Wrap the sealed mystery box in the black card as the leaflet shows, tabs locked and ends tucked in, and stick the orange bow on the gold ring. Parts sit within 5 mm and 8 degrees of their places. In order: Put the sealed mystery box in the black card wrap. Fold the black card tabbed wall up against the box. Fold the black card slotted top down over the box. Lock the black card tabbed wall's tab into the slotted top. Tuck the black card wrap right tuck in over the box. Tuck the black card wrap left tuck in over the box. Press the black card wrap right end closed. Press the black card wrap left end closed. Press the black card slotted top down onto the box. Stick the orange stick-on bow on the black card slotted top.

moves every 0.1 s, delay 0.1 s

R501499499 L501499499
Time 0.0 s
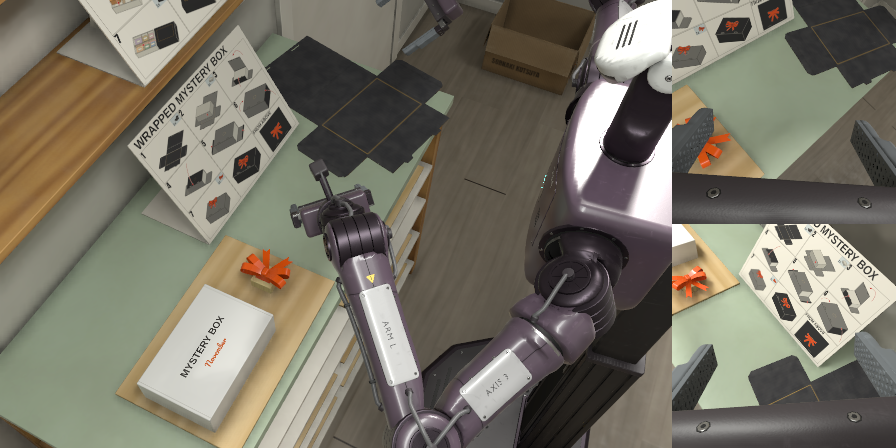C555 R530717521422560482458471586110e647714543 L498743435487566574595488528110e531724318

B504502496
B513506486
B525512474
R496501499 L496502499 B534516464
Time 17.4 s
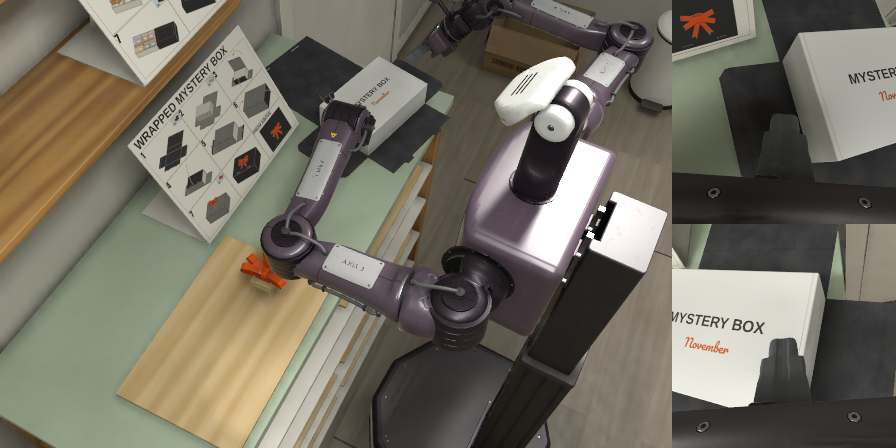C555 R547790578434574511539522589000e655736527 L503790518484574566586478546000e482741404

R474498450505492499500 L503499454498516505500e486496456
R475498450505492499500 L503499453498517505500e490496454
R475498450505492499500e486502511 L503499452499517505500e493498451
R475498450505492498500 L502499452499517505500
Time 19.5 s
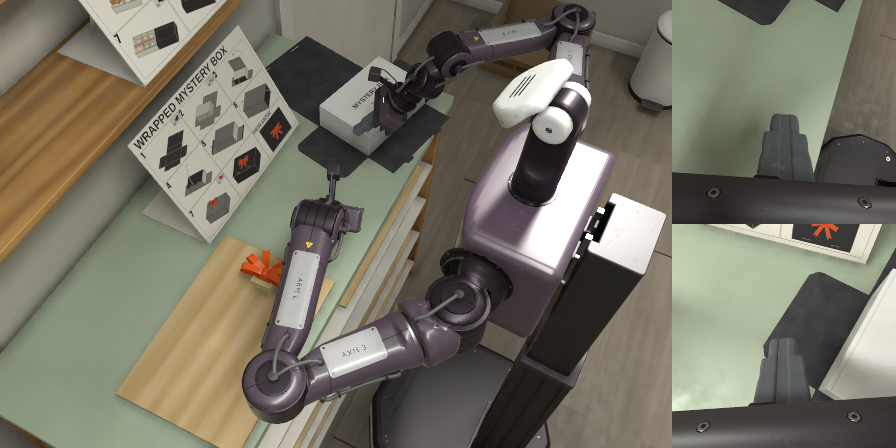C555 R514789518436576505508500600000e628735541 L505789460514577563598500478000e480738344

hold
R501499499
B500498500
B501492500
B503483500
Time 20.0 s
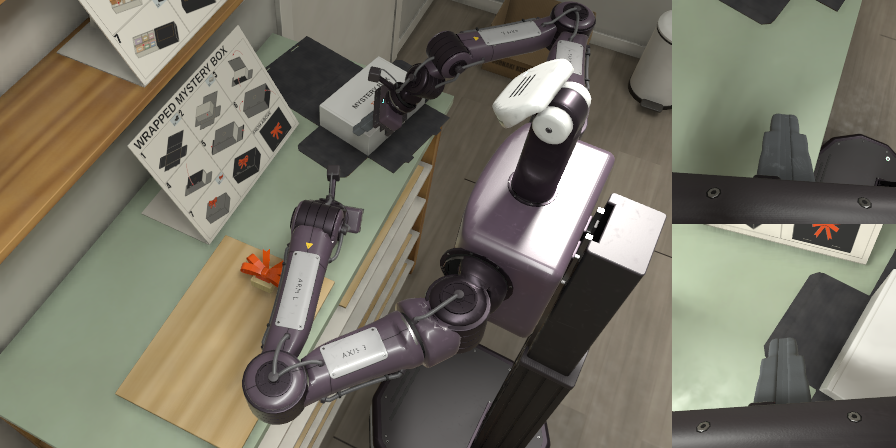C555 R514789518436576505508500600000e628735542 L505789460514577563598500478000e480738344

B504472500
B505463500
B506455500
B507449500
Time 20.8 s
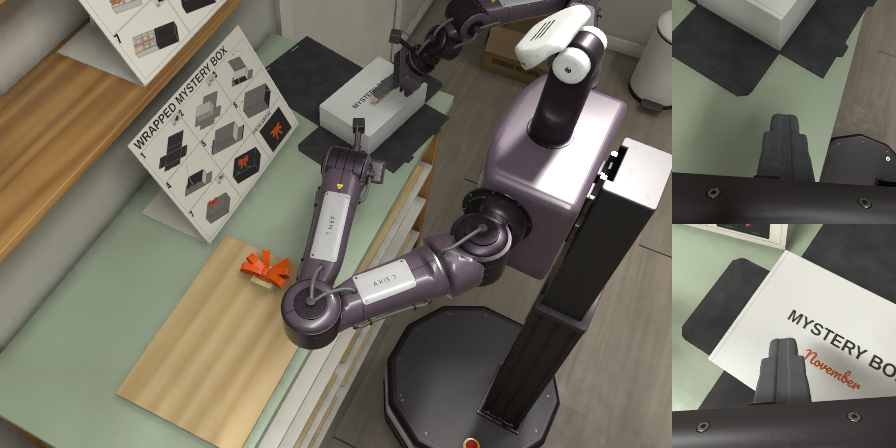C555 R527789548436576505508500600000e642735575 L517789490514577563598500478000e494738377

B507445499
B507450500
B506457500
B505464500
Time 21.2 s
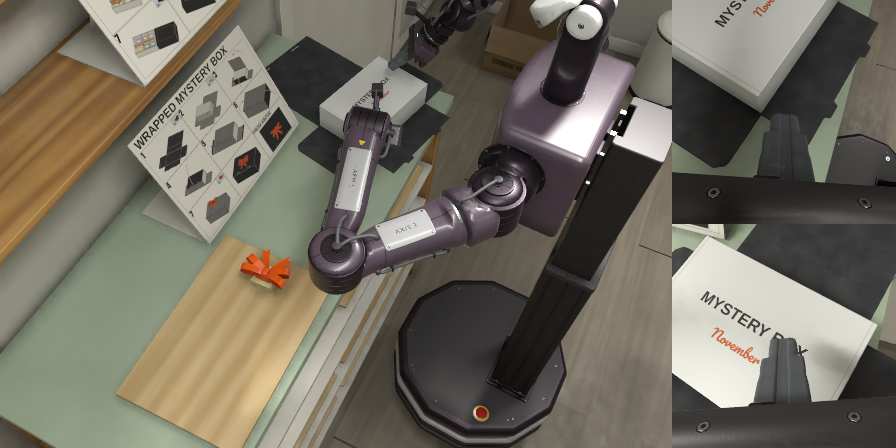C555 R538789575436576505508500600000e652735598 L529789517514577562598500478000e504738400

B504473500
B503483500
B501493500
hold
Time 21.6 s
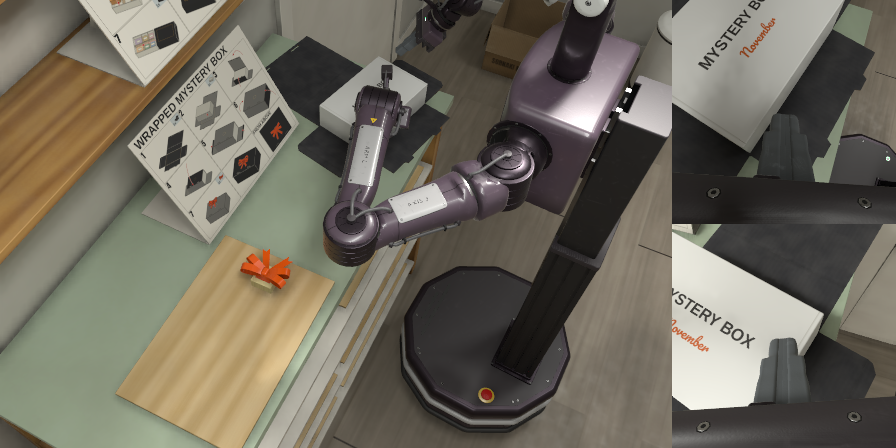C555 R543789586436576505508500600000e656735610 L533789529514577562598500478000e509738411

hold
hold
hold
hold
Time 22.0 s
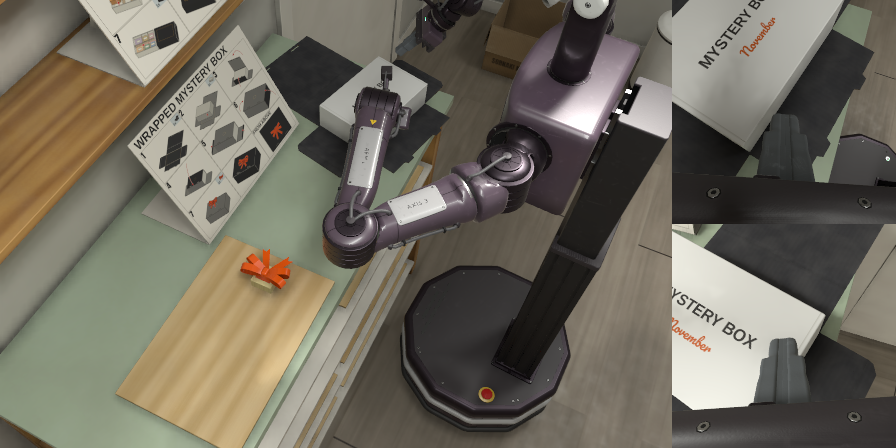C555 R542789585436576505508500600000e656735610 L533789528514577563598500478000e509738412

hold
hold
hold
R497501494500499500500 L507506500500504501523
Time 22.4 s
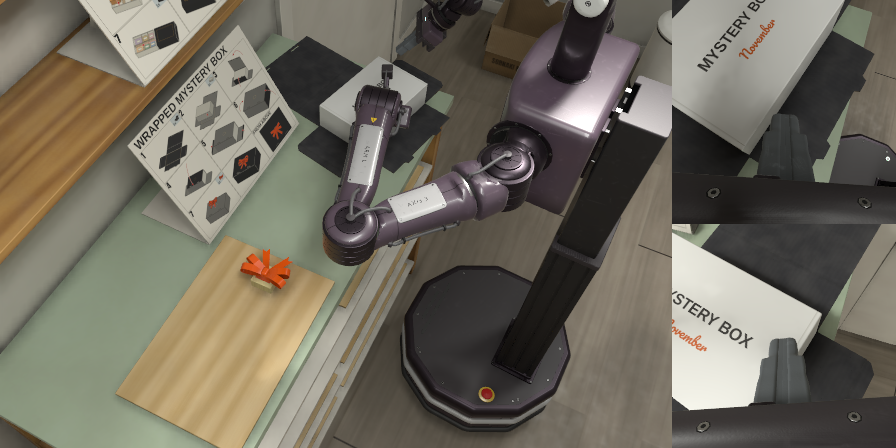C555 R543789586436576505508500600000e657735610 L533789529514577562598500478000e508738412

R492503490500497500500 L515514503500509502500
R488505487500495500500 L521521506501512503500
R486506484500495500500 L524524506501514503500
R486507483500495500500 L525526505501515503500
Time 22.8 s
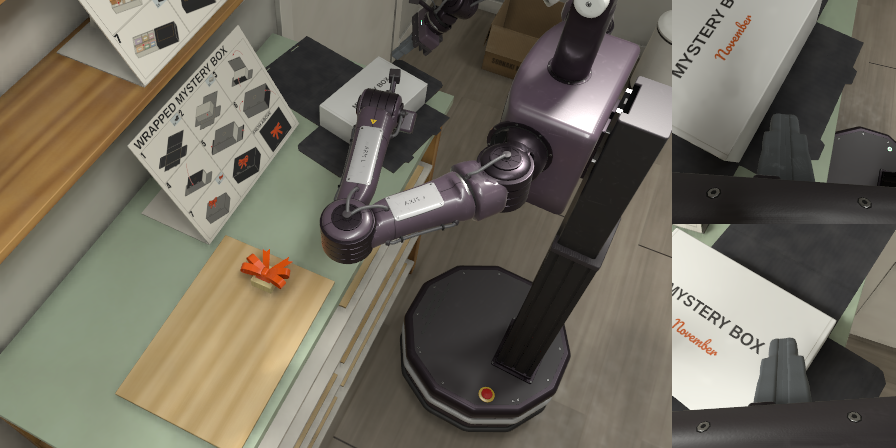C555 R539790582436577502504500600000e652735611 L539795530519577561594503467002e507741416

R487506482500494500500 L526525505501516504500
R487506483500494500500 L526525505501516504500
R487506484500494500500 L524524506501514503500
R490504487500496500500 L519519504500511502500
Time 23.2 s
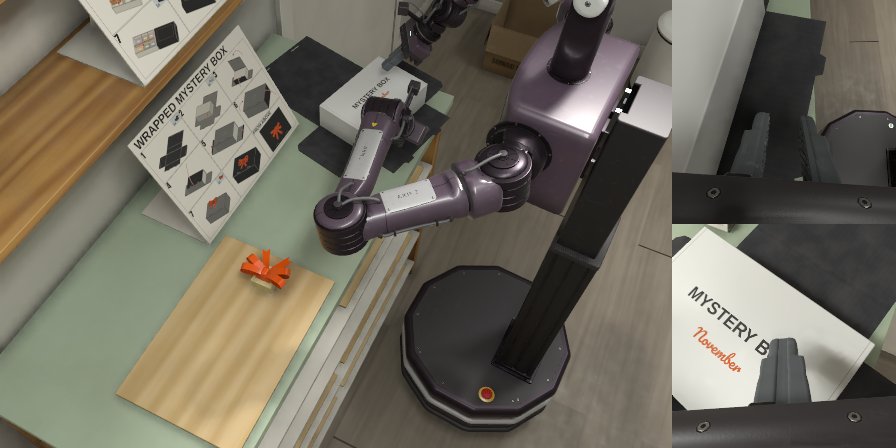C555 R534793576436577498497500600000e643736612 L549805532528578557585507448023e505746424

R493502490500497500500 L514513502500508502500
R497501494 L508506500
L503501499
L500499499500500500500
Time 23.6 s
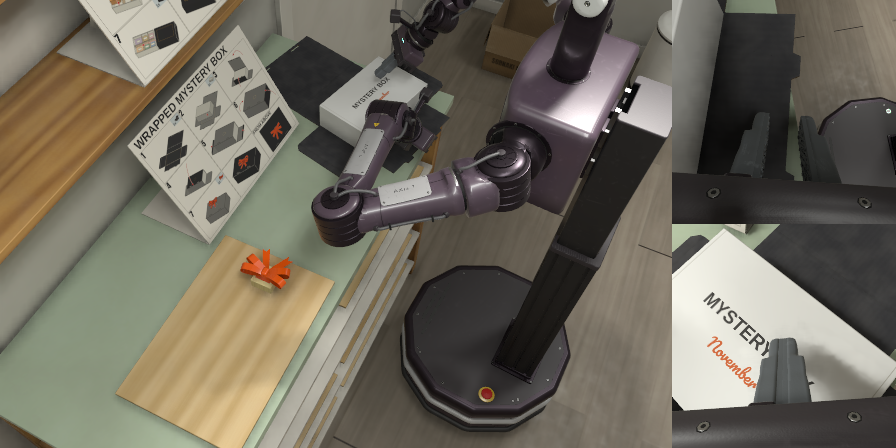C555 R529796571436577494491500600000e638737613 L556813534534578552576510435023e505750430

L500499499
R501500499 L500501499
R501506499501500501500 L499508500
R501513499 L499515501501500500500
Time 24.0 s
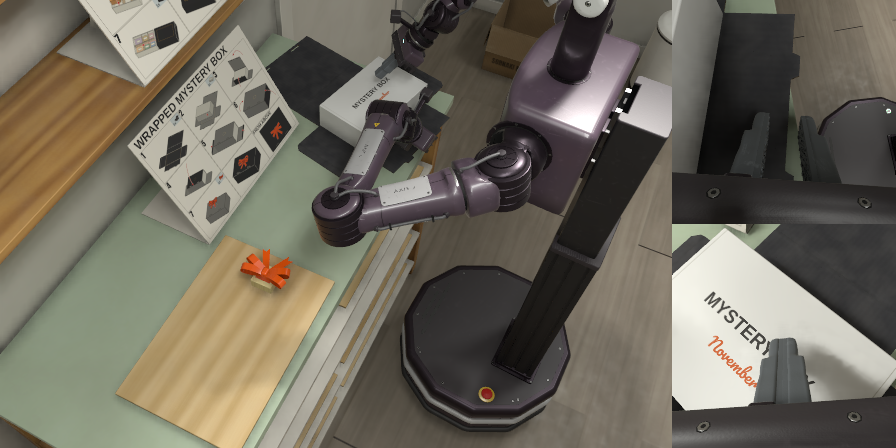C555 R529796571436577494491500600000e638737613 L556813534534578552576510435023e505750430

R501512499 L499513501
R501508499 L499508501
R501505499 L499506500
R501504499 L499505500
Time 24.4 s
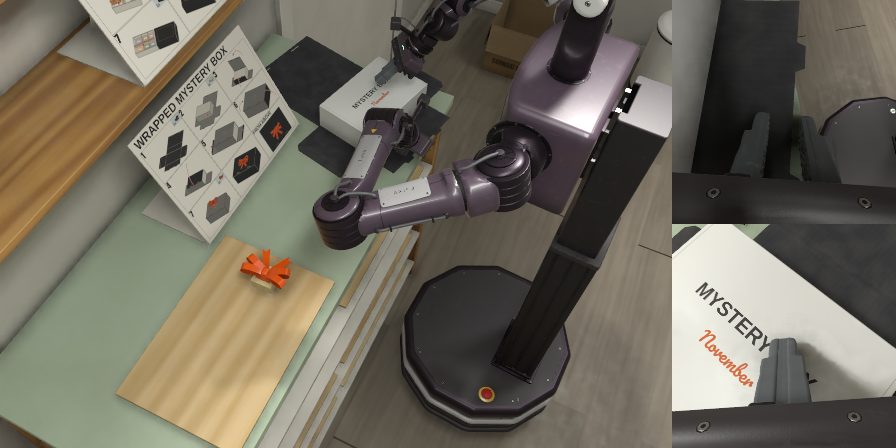C555 R529801571436576494491500600000e639739613 L555819535534578553576511435023e505753430

hold
hold
R501503499 L498500501
R501505499 L496500503
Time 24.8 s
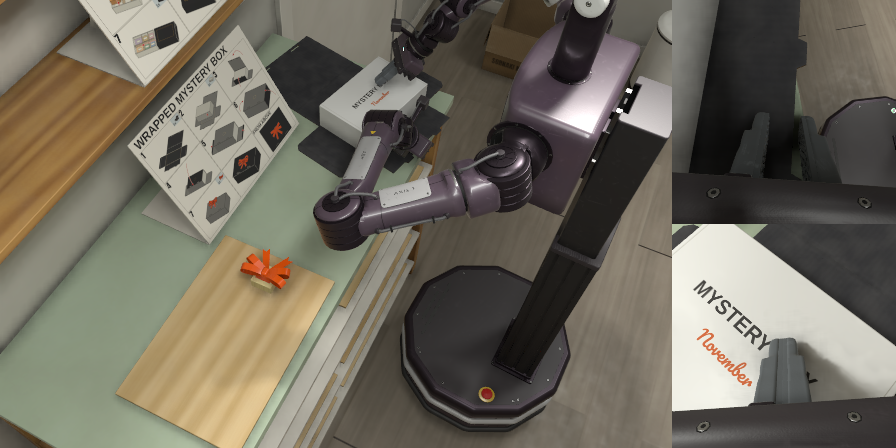C555 R529801571435576495491499600000e639739612 L555820535534578553575511435023e506753430

L496500503
L497500503
L497498502
L497495502
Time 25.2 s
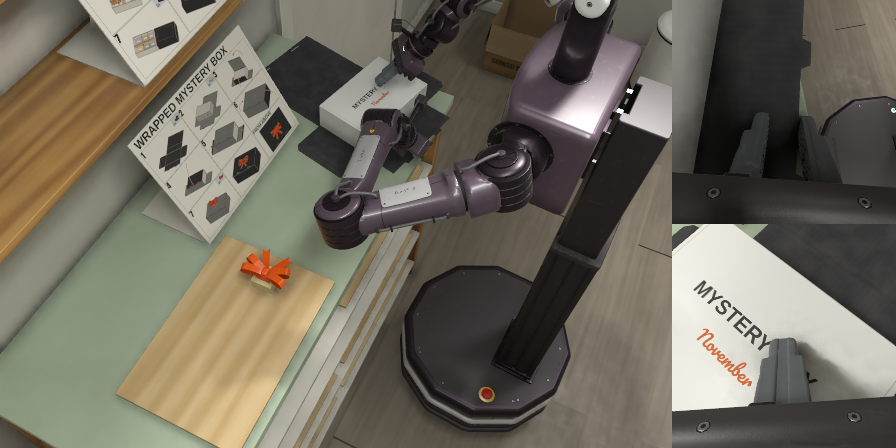C555 R529801571435576495491499600000e639740612 L554820536534578552575510435024e505753431

L496488503500500500500e498491504
L495482504499500499500
L493480506498499497500
R502505498 L493483506498499497500
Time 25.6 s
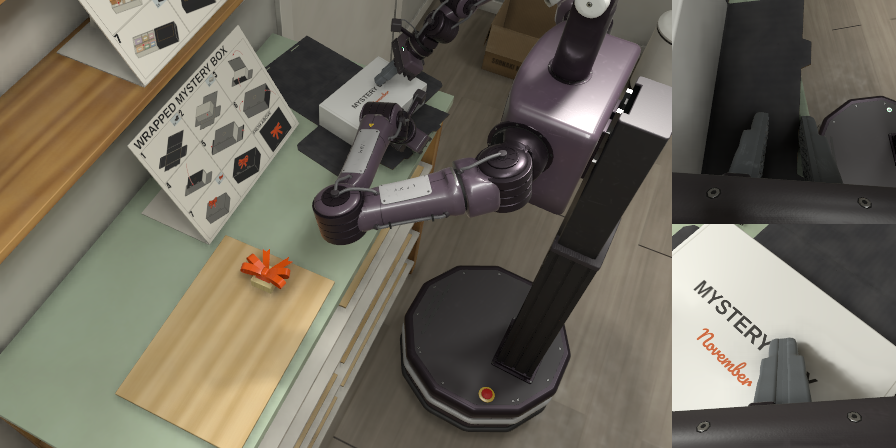C555 R529801571435576495491499600000e639740612 L554816537536578550575508434024e505750432

L499493501502499502500
L509506493506500507500
L511514490507500509500
L508517492507500508500
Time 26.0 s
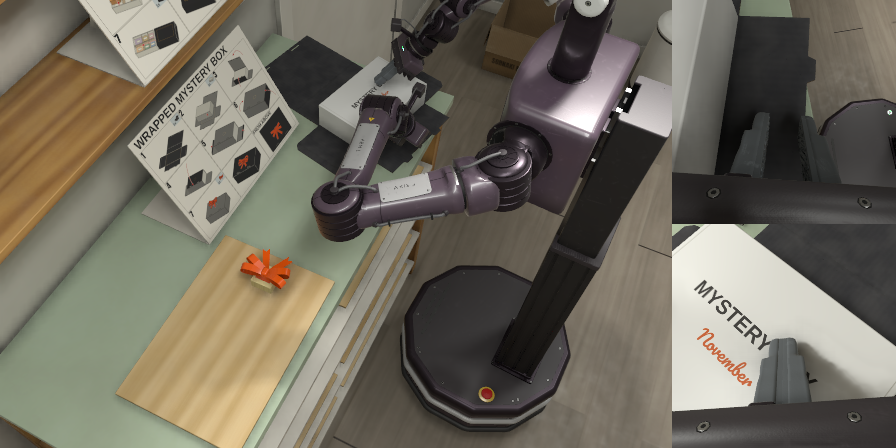C555 R529801571435576494491499600000e639740612 L553812538535578551576509435023e505749431

L501512499505500505500
L494503505503500503500
L493490506502500503500
L492478506503500504500
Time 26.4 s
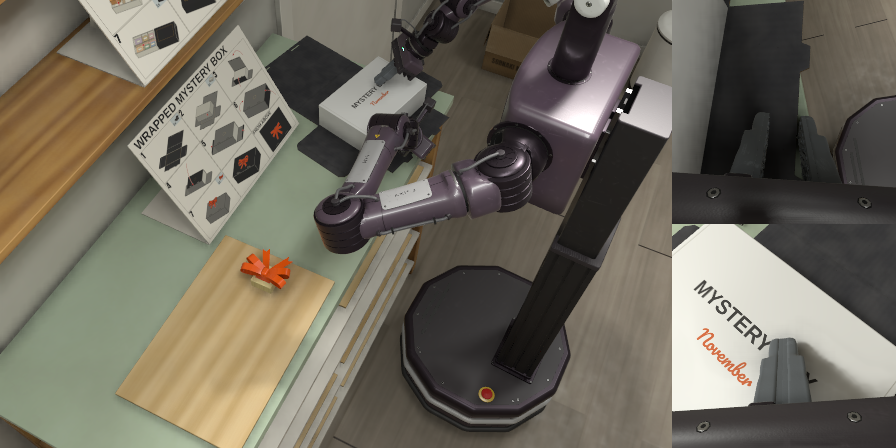C555 R529801571435576495491499600000e639740612 L555818536527577558574522436023e506753428

L491473507504500505500
L488473509505500506500
L486477511506500507500
L485482513506500506500
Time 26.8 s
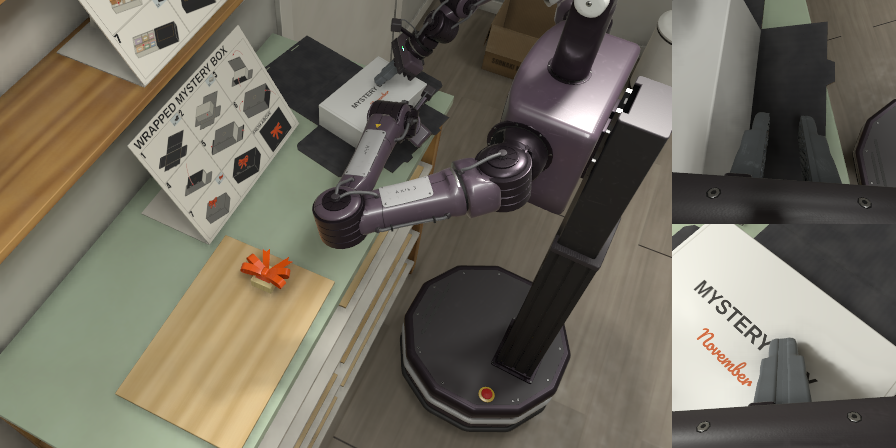C555 R529801571435576495491499600000e639740612 L550808540521575563572532438023e505748428

L484487513504500504500
L485491512502500503500
L492496507
hold
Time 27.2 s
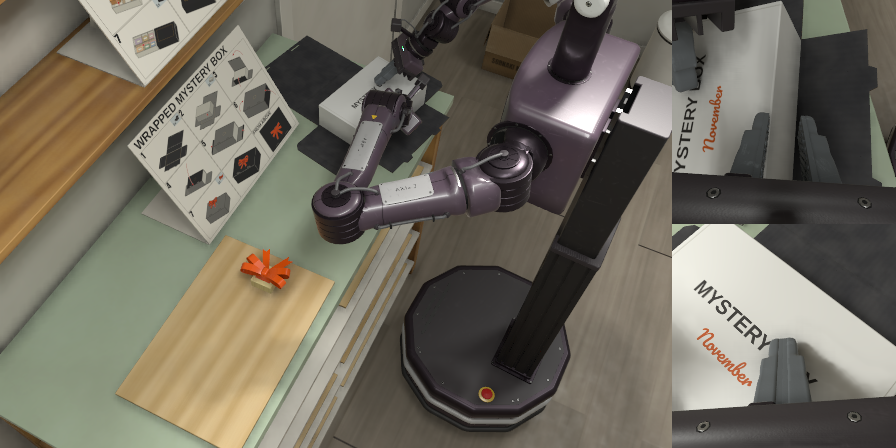C555 R529801571435576495491499600000e639740612 L544802545516572567569540440023e504746429

L500499499
hold
L502500497500500499500
L510503490497500496500e500497499
L519506483494500493500
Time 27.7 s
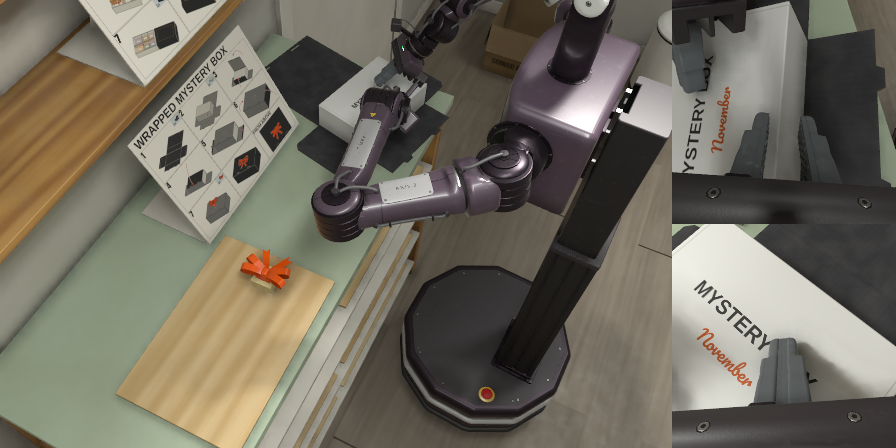C555 R529801571435576495491499600000e639740612 L542801546516572567569540440023e504746430

L524512479493500491500
L524518479492500490500
L518524484493501492500
L511527490494501494500
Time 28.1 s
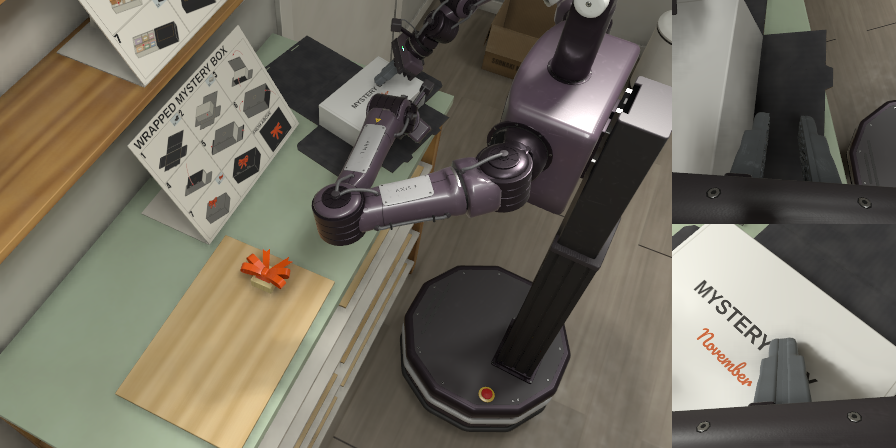C555 R529801571435576495491499600000e639740612 L552807538526576560573525437023e505747428

L507523494496500495500
L505518496497500496500
L501513498498500498500
L498508501499500499500
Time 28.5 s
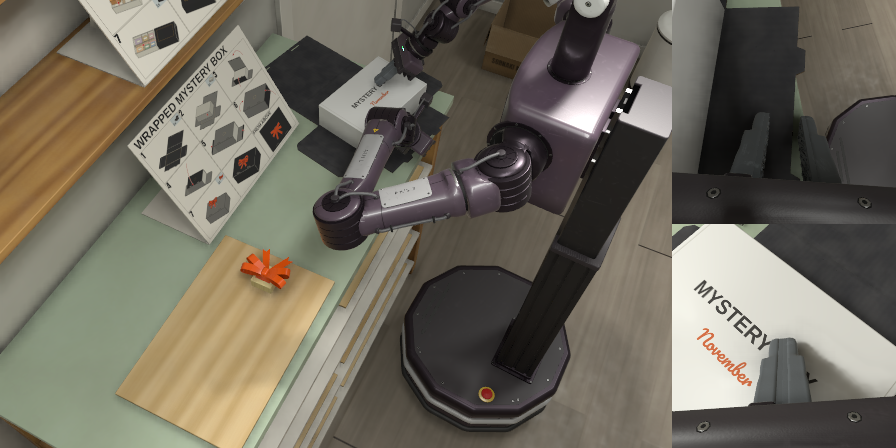C555 R529801571435576495491499600000e639740612 L555817535532578554575514435023e505752429

L495504504
L494500505501500501500
L496493503503500503500
L495487503505499505500
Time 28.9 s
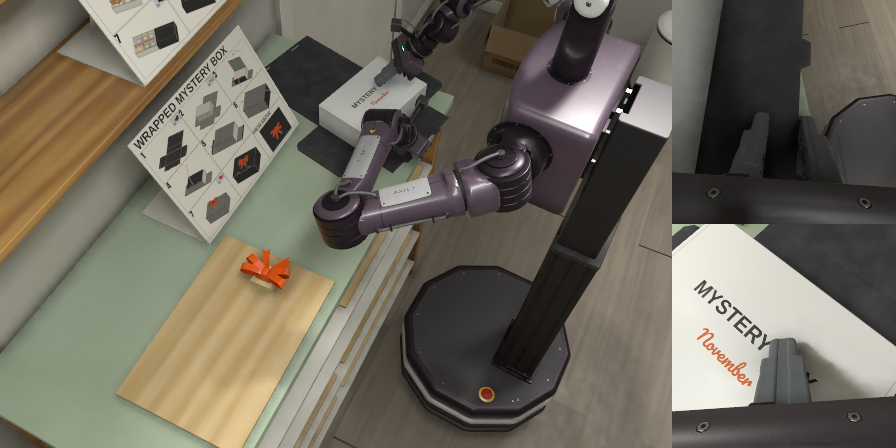C555 R529801571435576495491499600000e639740612 L554819536533578553574513434024e505753430

L493482505506499507500
L490478508507499508500
L487476511507499508500
L485475513507499508500
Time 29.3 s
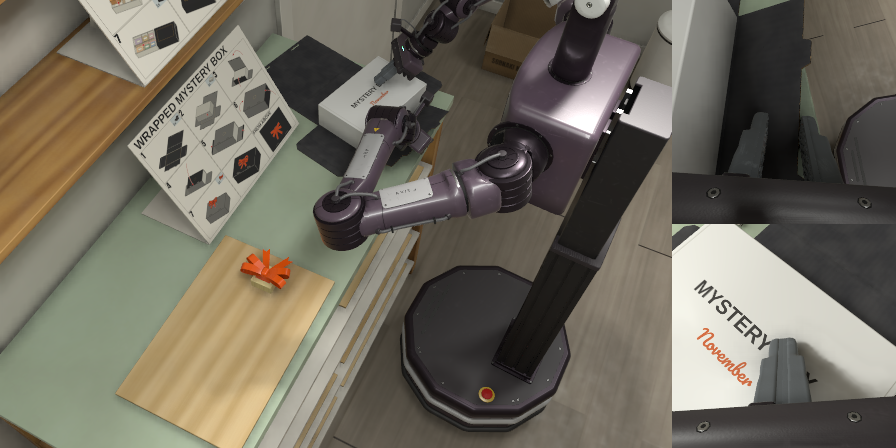C555 R529801572435575495491499600000e639740612 L553813537527576559573524436024e505750428

L487478512507500508500
L486483512506500507500e498490501
L485487513504500505500e498492505
L486491512
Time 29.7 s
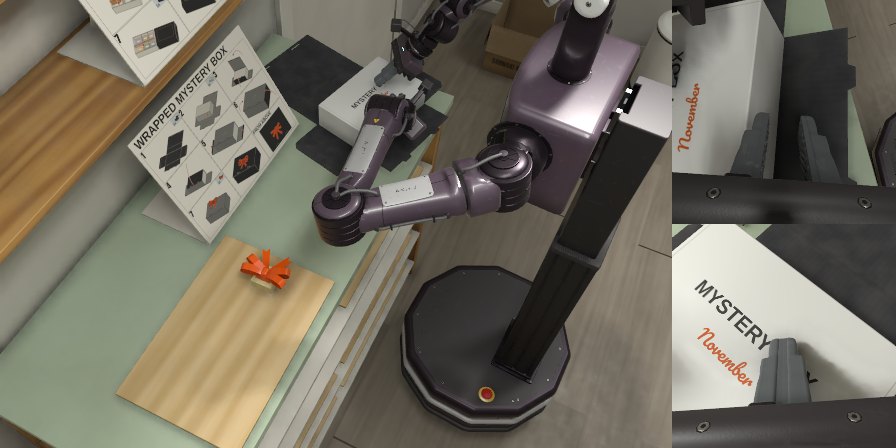C555 R529801571435576494491499600000e639740612 L546804543518573566570538439023e504746428

L491496507501500501500
hold
hold
L501499499
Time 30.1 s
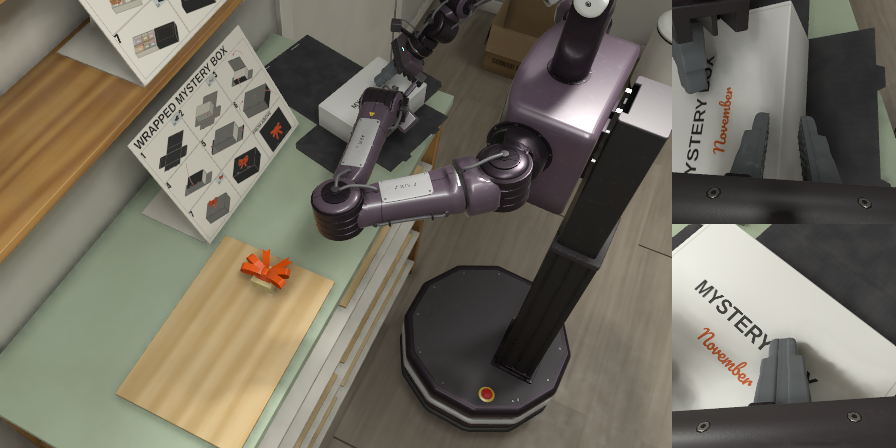C555 R529801571435576494491499600000e639740612 L542801547516572567569541440023e504745430

R503503499500499499500 L500499500500499499477
R505494501500495499500 L500497501498498495500
R511485502500491500500 L500494501496497491500
R521483503499488502500 L500492502495496490500
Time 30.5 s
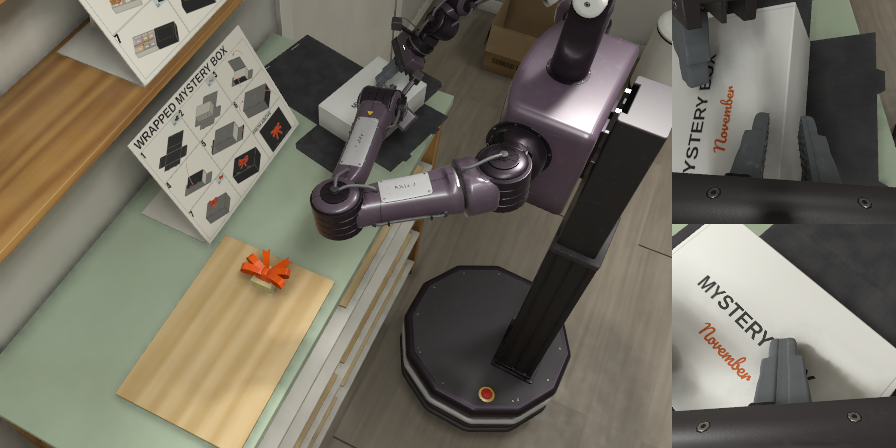C555 R530801571435576492487499599000e641739612 L541801547518572567571538440023e504745430

R532490503499486503500 L500492502495496490500
R540496502499484503500 L500493502495496490500
R544501501498483503500 L499494502494496489500
R544502501498483503500 L498493502495496489500
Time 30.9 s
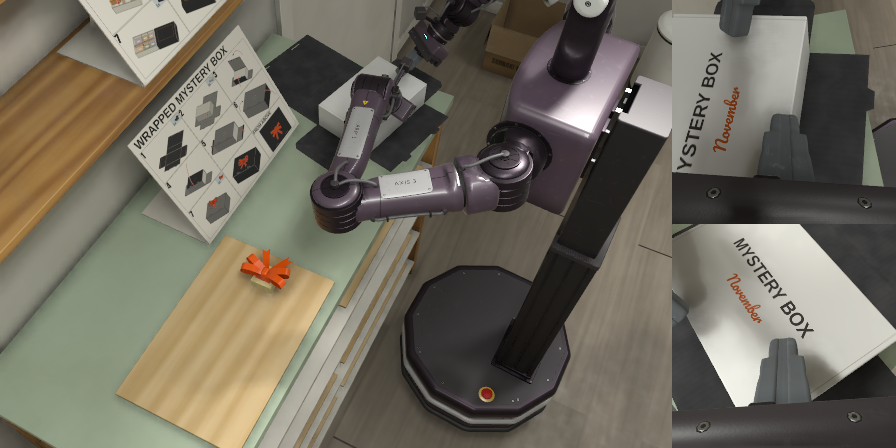C555 R543796573436573478467500594000e659738609 L541798548525574562579521443000e504744433

R545503501498483503500 L497494502495496490500
R546508497499484502500 L496499503496496491500
R546514493499485502500e529498479 L494504505497497493500
R541523486500489500500 L494508505
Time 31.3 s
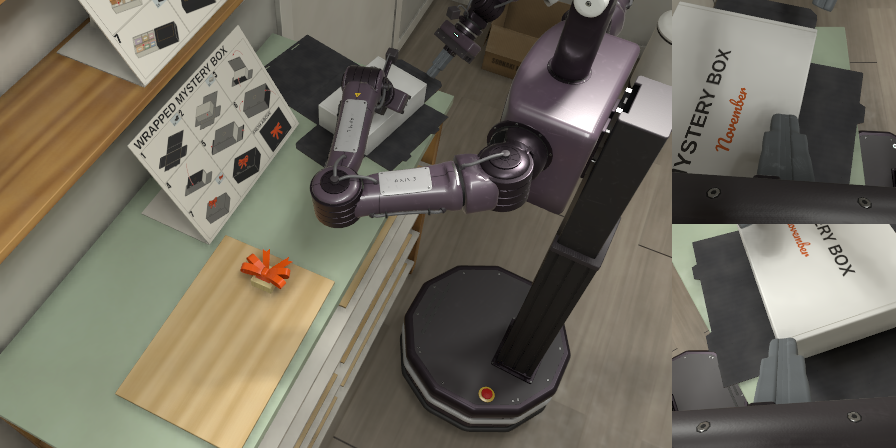C555 R563798573440570461444499583000e679735599 L539796550533574558585504447000e503744436

R534530480501494498500 L494509505
R526532479502497497500 L495508503500500500500
R518531483502498498500 L497506500
R510530487502499498500 L499505499
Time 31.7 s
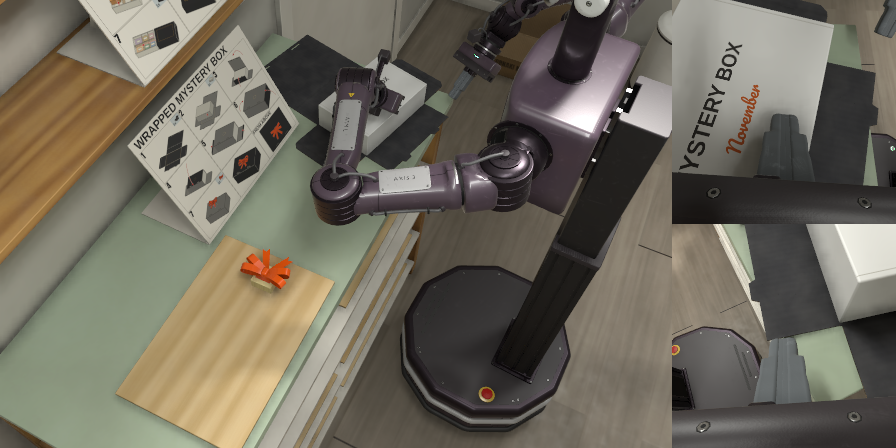C555 R578810566446571455435499576000e687734593 L537800553535574558585500448000e503745438

R505529490502500498500 L500504499
R502526492502500498500 L501503499
R501522494 L501504499
R500513497
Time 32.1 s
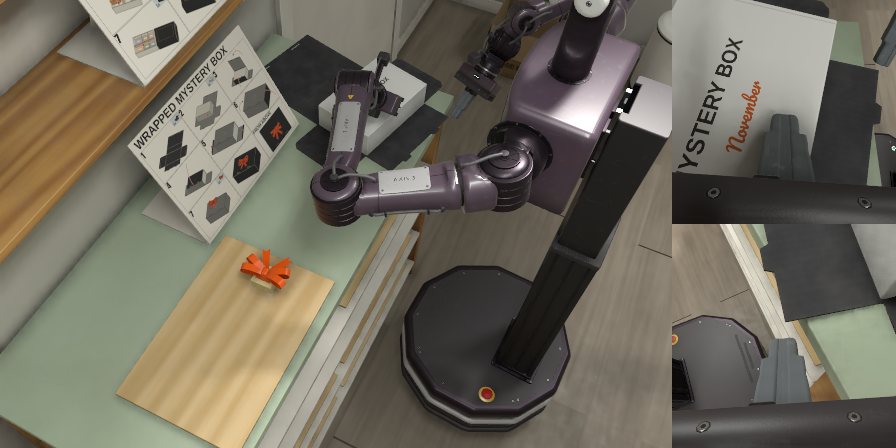C555 R581824561449574456434499576000e682734596 L536801553535574558585500448000e503746438

hold
hold
hold
hold
R496500497500500499500
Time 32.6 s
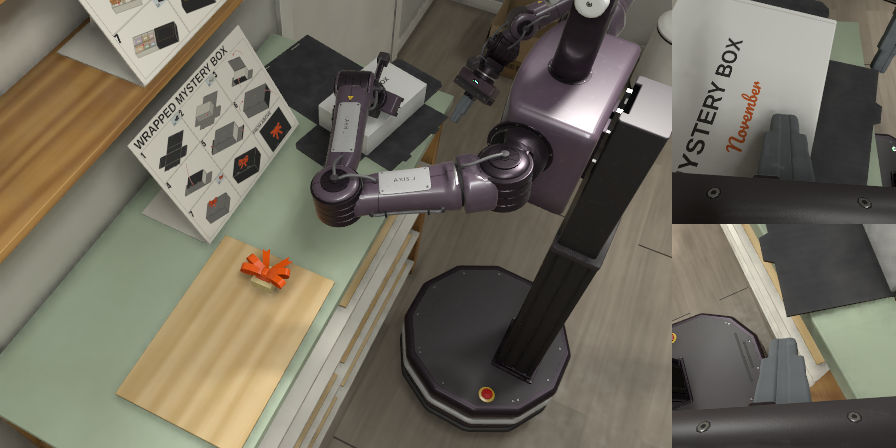C555 R581827561449574456435499576000e680735598 L536801553535574558585501448000e503746438

R492500494
R491500493
R492499493
R495496495500500499500
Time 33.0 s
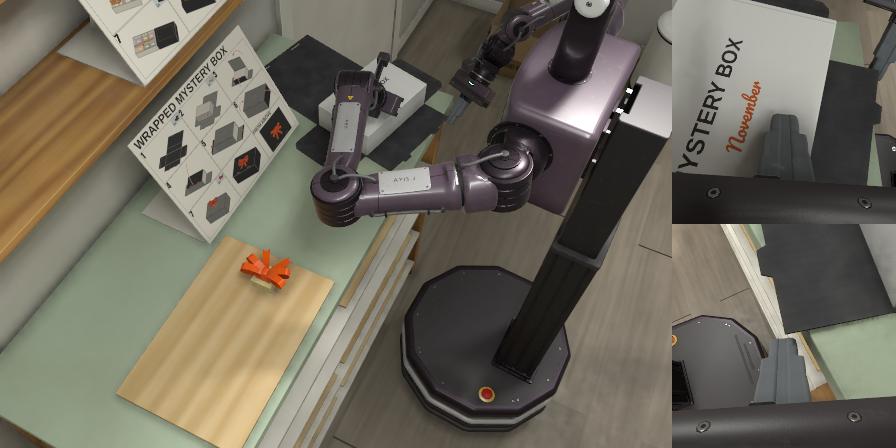C555 R577827559449574456435500576000e677736600 L536801553535574558585501448000e503746438

R498491497
R499488499
R499487500
R497486502
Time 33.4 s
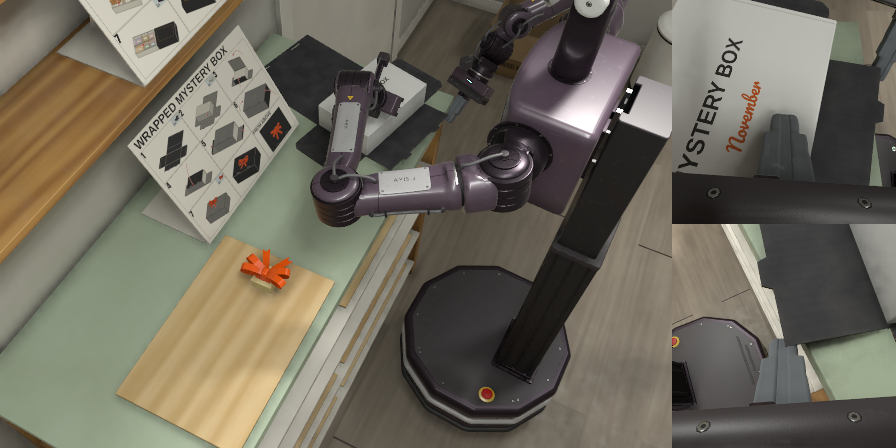C555 R576823558450575456435501576000e677736600 L536801553535574558585501448000e503746438

R493485505
R489484508
R486482509
R483482511
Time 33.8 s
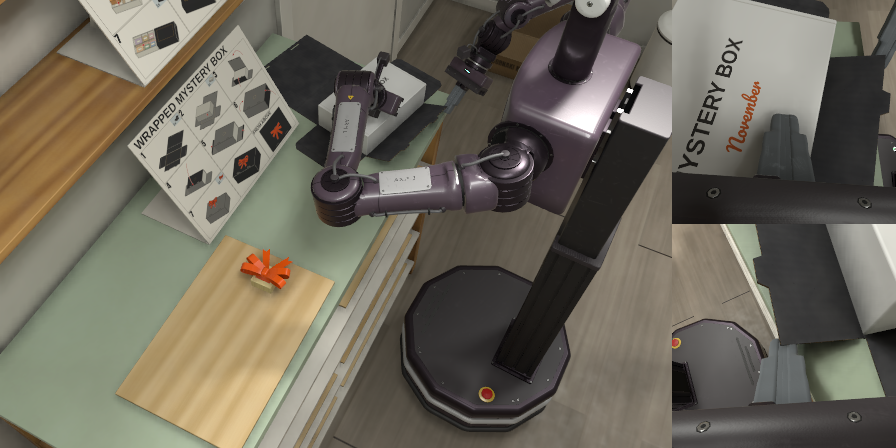C555 R574817561451575456434501575000e678736600 L536801553534574558586501448000e503746438

R481484513
R481489513
R483493512
R490497507
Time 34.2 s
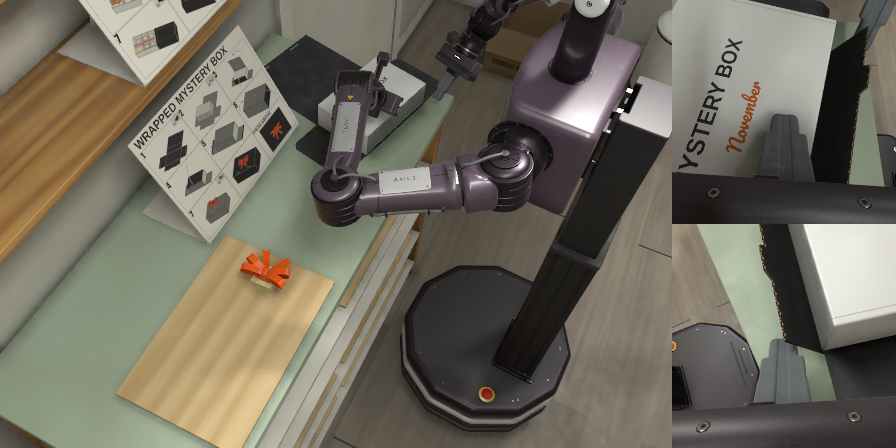C555 R567811567450575456434501575000e674737602 L536801553534574558586501448000e503746438

R496499502
hold
hold
R508502500
R516504503
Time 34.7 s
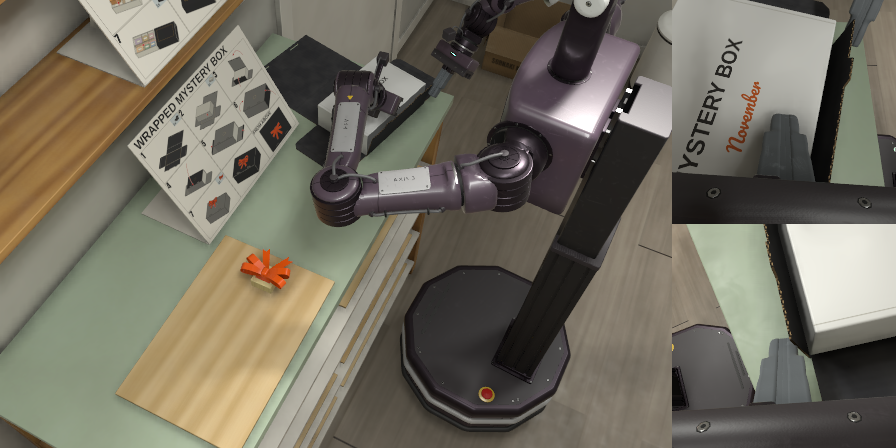C555 R565810568450575456434501575000e672737603 L536801553534574558586501448000e503746438

R517502513
R510498523500502501500
R493497529499505502500
R476498531498507504500
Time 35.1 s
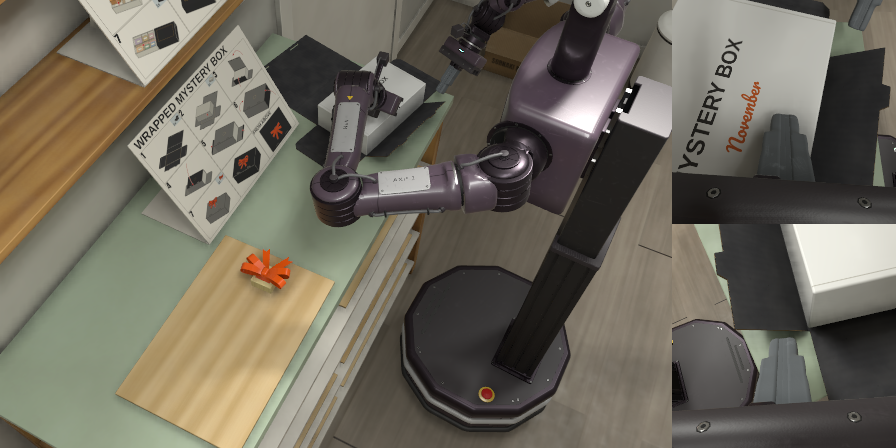C555 R571811574449574457435500576000e678735599 L536801553534574558586501448000e503746438

R465498533497509505500
R461498535497510505500
R460498536497511505500
R460498537497511506500
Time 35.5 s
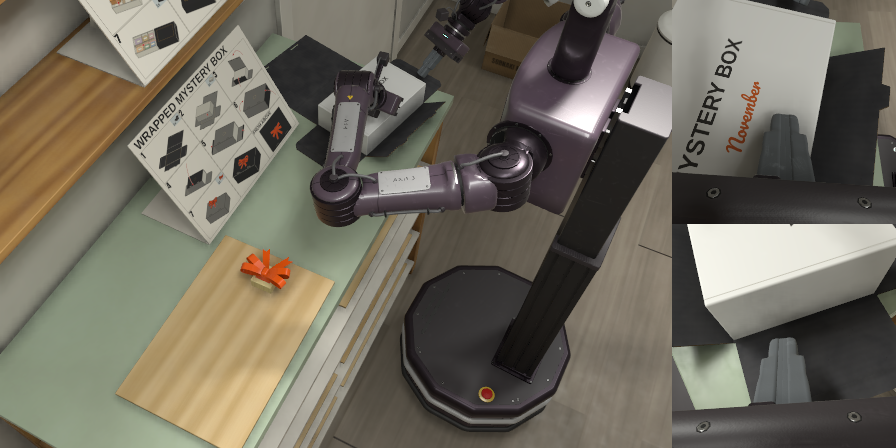C555 R557810589439569461446500584000e671737604 L536801553535574558586501448000e503746438

R460498537498511506500e473505512
R460498537498511506500e470502512
R459501535498510506500e467506510
R459506534498509506500e465511508
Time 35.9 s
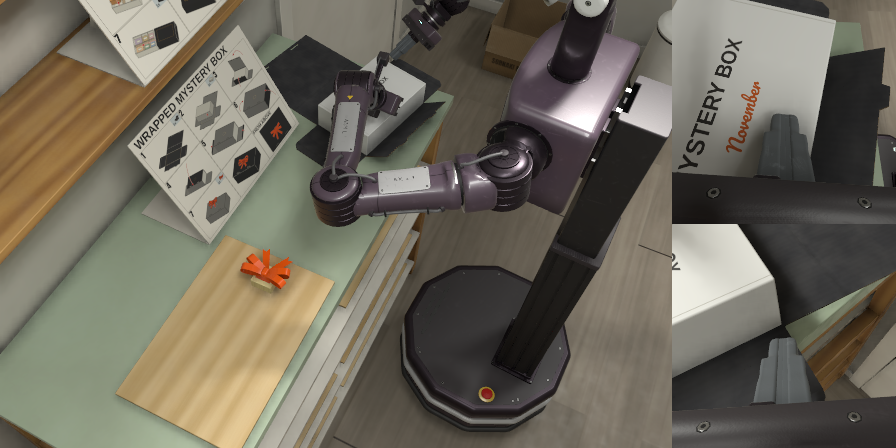C555 R541810604429562467458500591000e659739609 L536801553535574558586501448000e503746438

R459511532498508507500e461514507
R459514530498506507500
R459517527498505507500
R459518526498505507500
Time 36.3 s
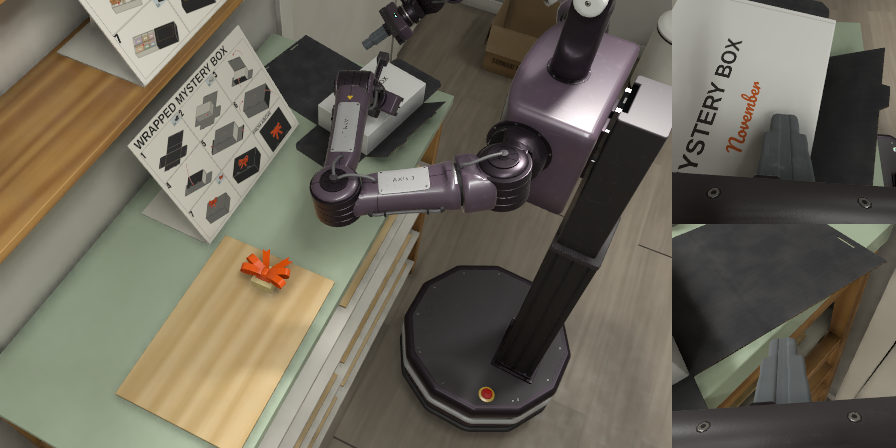C555 R520815621419553474470500595000e643745612 L536801553535574558586501448000e503746438

R461519525499504507500
R464517523499504506500
R473513517499504504500
R483508510500503503500
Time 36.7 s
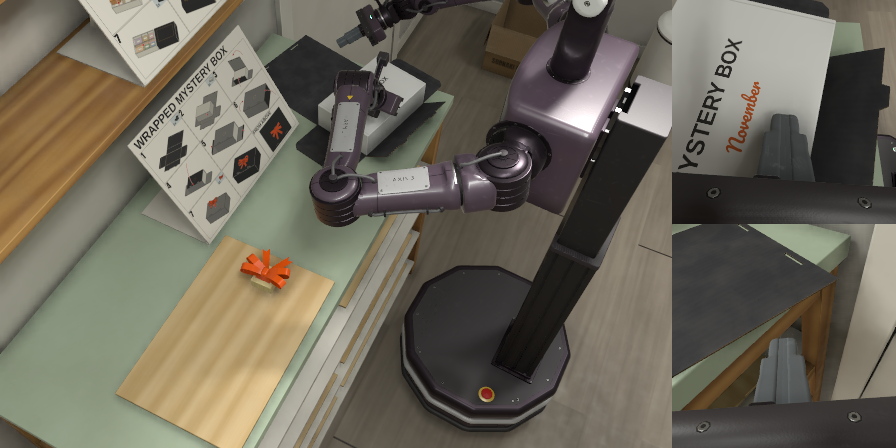C555 R503823633413544478475501597000e623756609 L536801553535574558586501448000e503746438

R493503504
R499500500
R500498499500500501500
hold
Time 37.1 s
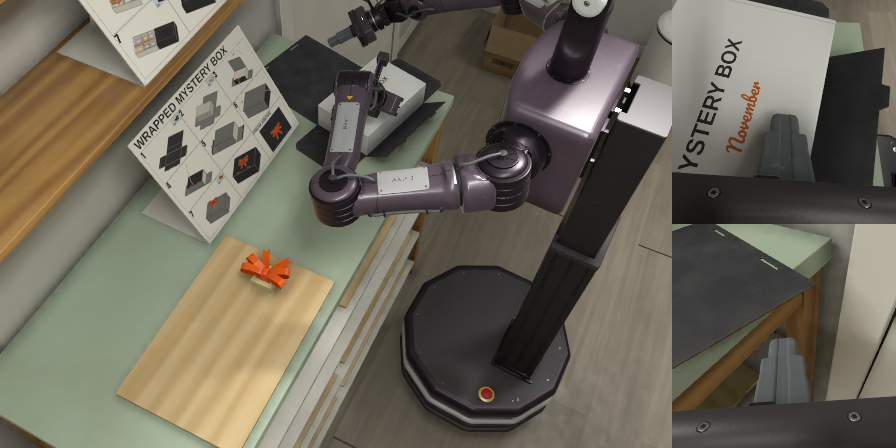C555 R498825636411542480478500598000e617760606 L536801553535574558585501448000e503746438

hold
R493504496
R486508493
R484506492
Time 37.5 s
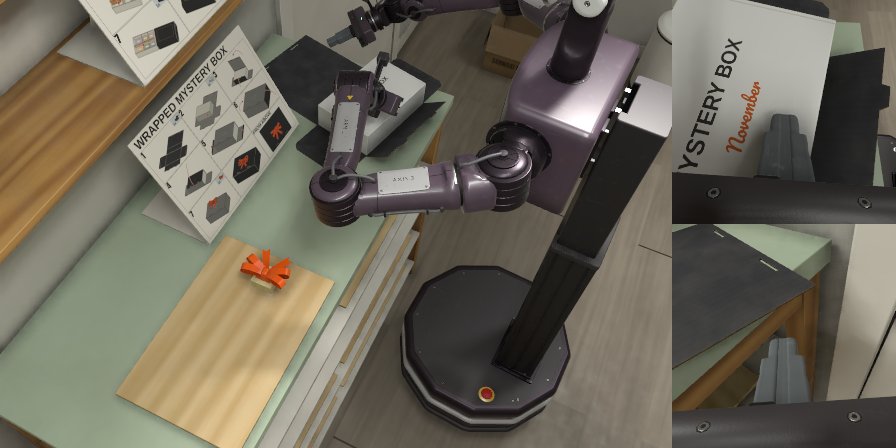C555 R498825636411541480478500597000e615761605 L536801553535574558586501448000e503746438

R486501493501500500500
R489495493
R492489495
R496482496
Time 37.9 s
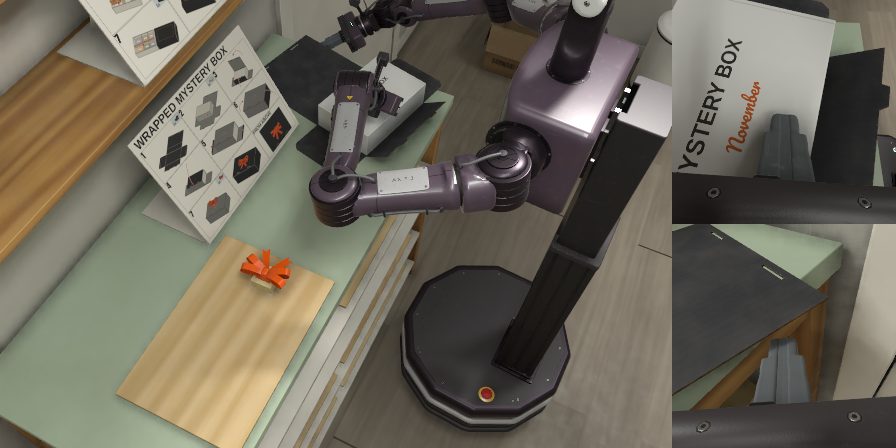C555 R490827633411541479477500597000e608762602 L536801553535573558585501448000e503746438

R500478497
R502478496500499500500
R503479493500498500500
R506484483500495501500
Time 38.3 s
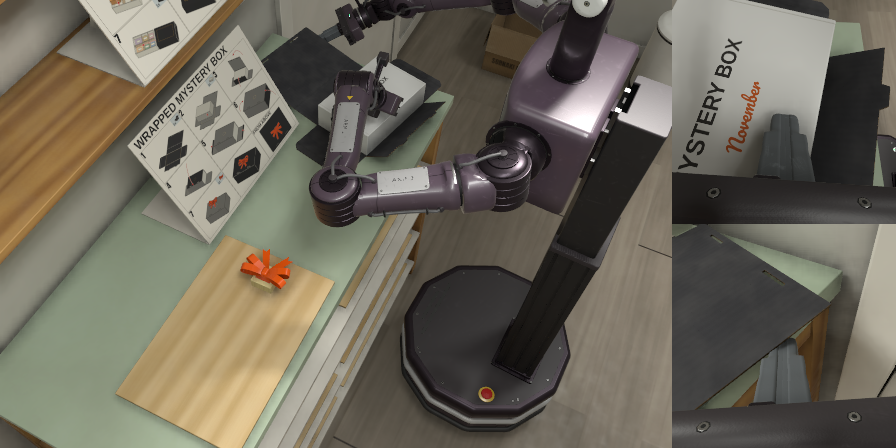C555 R489819632411541479477500597000e611758605 L536801553535574558585501448000e503746438

R510490473499492501500 L502503498
R511493470499492501500 L502501498
R509494474500492501500 L502498498
R506494482500494501500 L508491494500499500500
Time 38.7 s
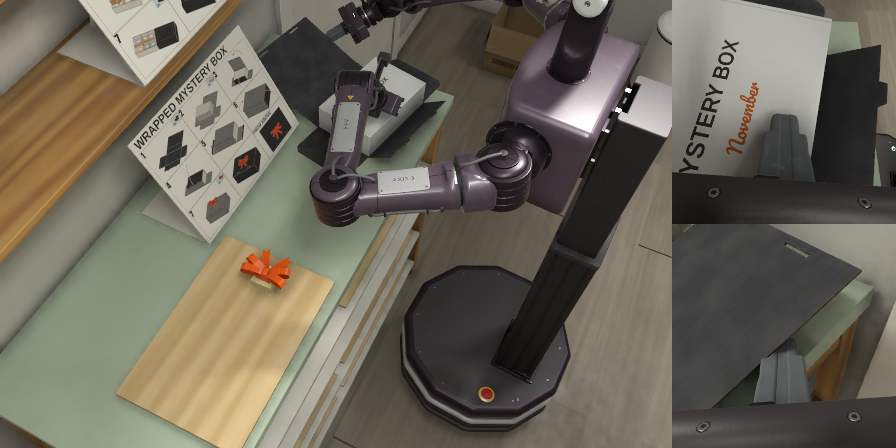C555 R493814623413540471468500595000e617754608 L537801553535574558585500448000e503746438

R504494491500497500500 L516486488502499499500
R504494496 L528493479503498499500
R503495497500499500500 L538504473504498498500
R502495498 L540511473505497497500
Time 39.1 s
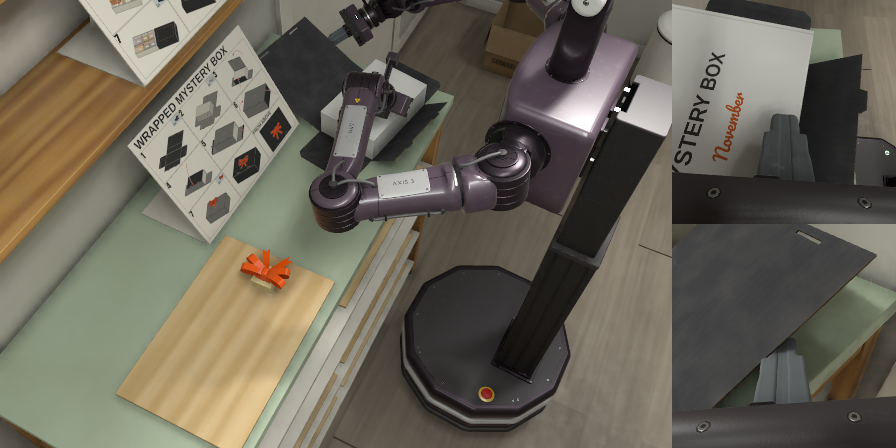C555 R494812619415539466463500593000e620753609 L544798548535572560586500450000e504746433

R501495498 L537515476505496497500e508516477
R501495498 L530521484505495498500e508517483
R501496499 L523527492504493498500
R501496499 L513525503503489498500
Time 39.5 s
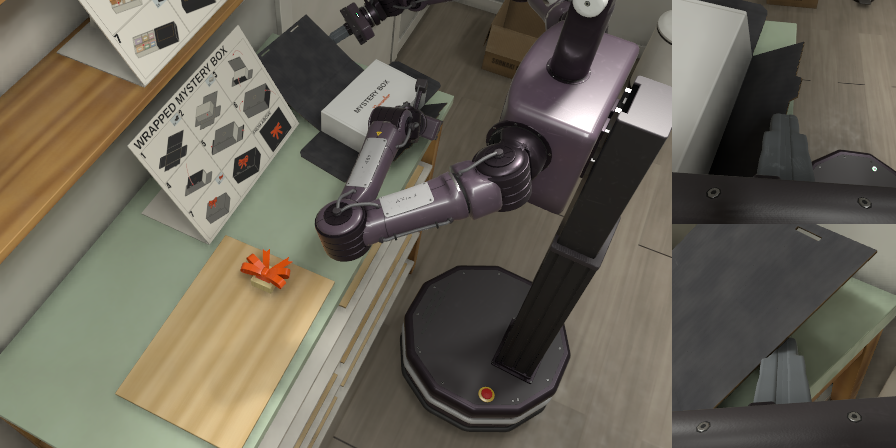C555 R495811618415539465462500593000e620752609 L559805538533566567589501455000e507754423

R501496499 L504520513502485499500
R502494498 L497512519501484500500
R504491496500499501500 L494505521500484500500
R510483491500494501500 L493498517500485500500
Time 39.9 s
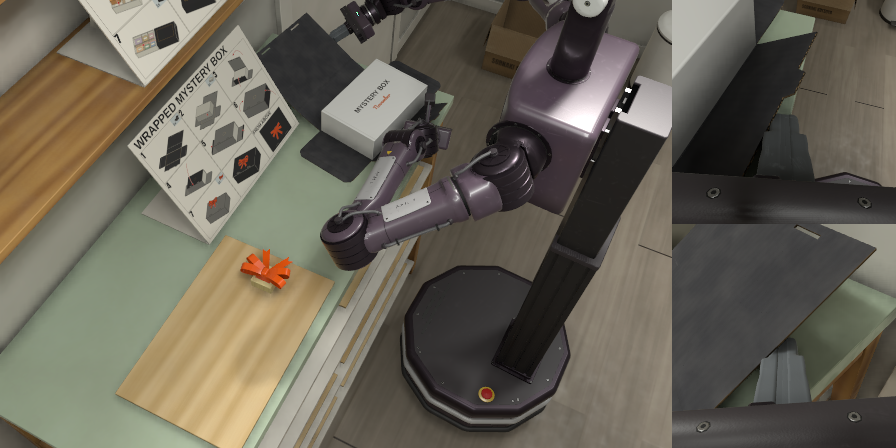C555 R495809618415539465462500593000e621751610 L562814543520564574597500474000e510763426

R516476485499490501500 L495493511500488500500
R521472481499489501500 L496492506500490501500
R525473477500488500500 L496492504501491501500
R526475476501488500500 L496493504501493500500
